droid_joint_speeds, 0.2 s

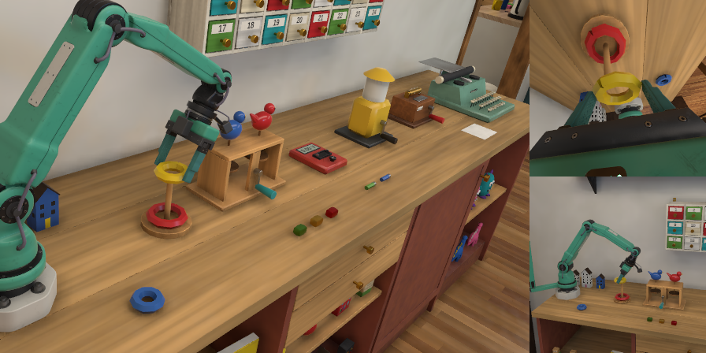R joints -46 29 91 87 0, 275 284 1039, -33 -34 -88, 72 -70 0, 81. Camera 300 -848 1636, 14 88 -46, 98 -7 16

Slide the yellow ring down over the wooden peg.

[-0.06, 0.03, -0.05, 0.02, -0.04, 0.35]
